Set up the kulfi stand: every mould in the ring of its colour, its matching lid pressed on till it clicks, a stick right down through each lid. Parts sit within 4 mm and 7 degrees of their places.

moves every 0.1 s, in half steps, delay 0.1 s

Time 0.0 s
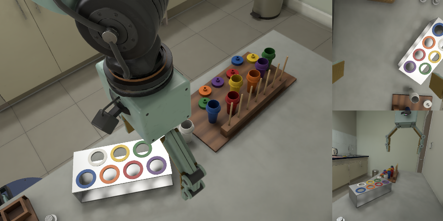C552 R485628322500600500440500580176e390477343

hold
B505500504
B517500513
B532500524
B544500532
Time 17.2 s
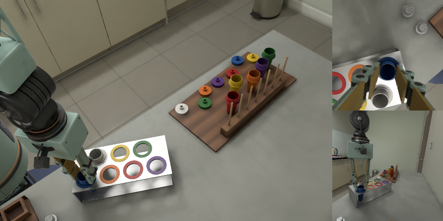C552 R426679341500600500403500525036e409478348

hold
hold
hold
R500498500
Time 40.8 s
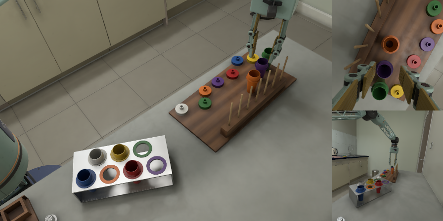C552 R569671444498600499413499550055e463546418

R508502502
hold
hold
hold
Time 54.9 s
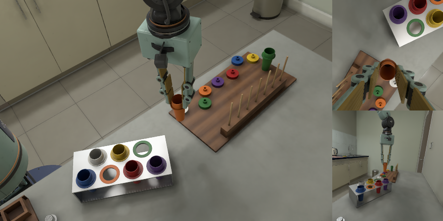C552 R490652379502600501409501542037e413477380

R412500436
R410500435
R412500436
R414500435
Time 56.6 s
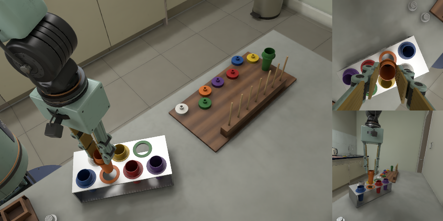C552 R444657345500600500409500542037e394466360

R497534490
R498552492
R498558496
R499564498
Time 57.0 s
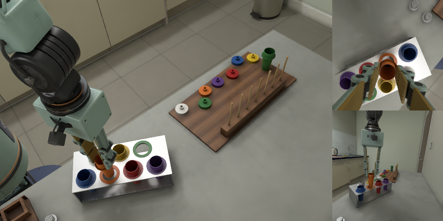C552 R443665344500600501409499542037e403472356

R499560498
R498546501
R498532501
R500520500
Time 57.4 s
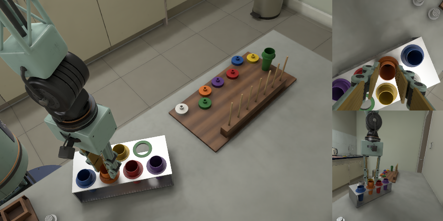C552 R443676344500600500409499542037e411478353

R500514500
R500506500
hold
hold
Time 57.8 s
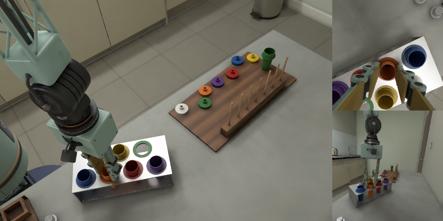C552 R443679344500600500409500542037e414481353

R500500500500500500512
hold
hold
hold
hold
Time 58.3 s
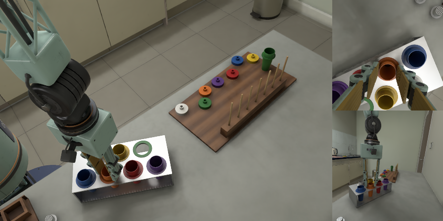C552 R443679344500600500409500542049e414481353

hold
R500498500
R500480500
R505462504
R525460521
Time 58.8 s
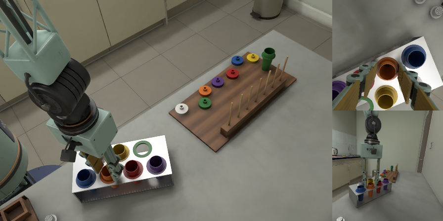C552 R443678344500600500409500542049e413479353

R549474539
R570488557
R580496568
R585502572
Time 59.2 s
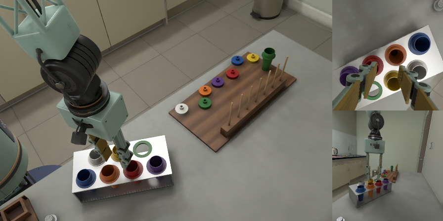C552 R454671353500600500409500542049e413478364

R585502572502500499506
R584502570
R586502569
R585500572
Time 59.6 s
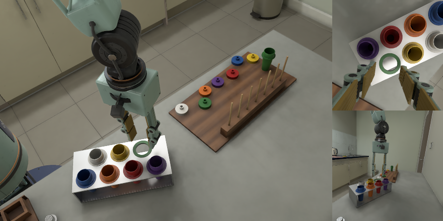C552 R470672366499600499409499542055e419481372

R585500572
R585502572
R585502572
R585502572
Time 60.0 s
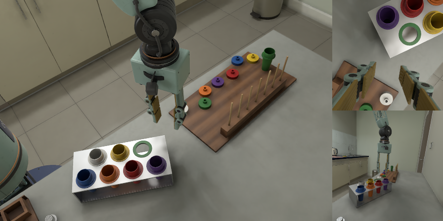C552 R491672383498600499409499542055e428489385

R584502570
R587502571
R584502570
R584502570
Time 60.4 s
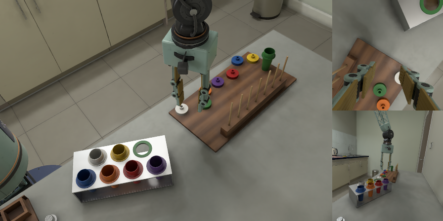C552 R509671398498600499409499542055e436497394

R584502570
R586502569
R587502571
R584504570
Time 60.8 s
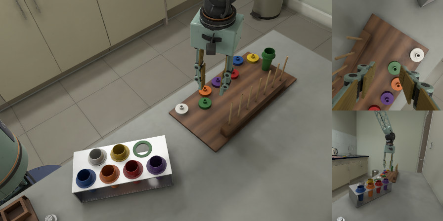C552 R524671411498600499409499542055e442505400

R584502570
R586502569
R586502569
R584504570
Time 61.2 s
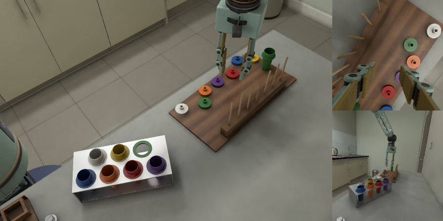C552 R545671428498600499409498542055e452522410

R586504569
R587504571
R584504570
R579504564
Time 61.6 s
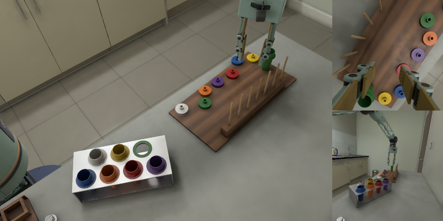C552 R562671443498600499409498542055e461541419

R575504557
R564504549
R549506539
R531506524
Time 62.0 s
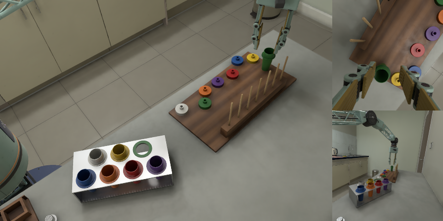C552 R576671455498600499409499542055e468563425

hold
hold
R502500499
hold
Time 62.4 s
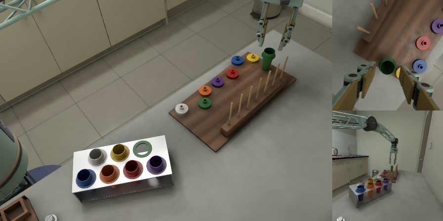C552 R579672457499600500409499542055e468565425

hold
R499508498
R500524500
R500534500
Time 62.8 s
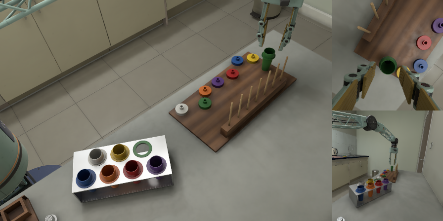C552 R579673457500600500409500542055e468565425

R500536500
R500530500
R500522500
R500510500
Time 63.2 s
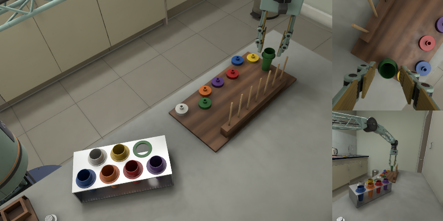C552 R579680457500600500409500542055e469569425

R500502500
hold
R500500500499500498479
hold
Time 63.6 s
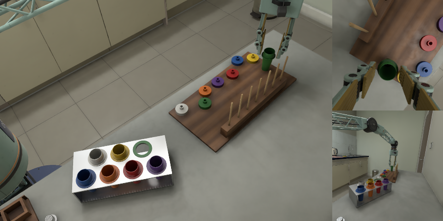C552 R579681457500600500409500542055e469568425

hold
hold
hold
hold
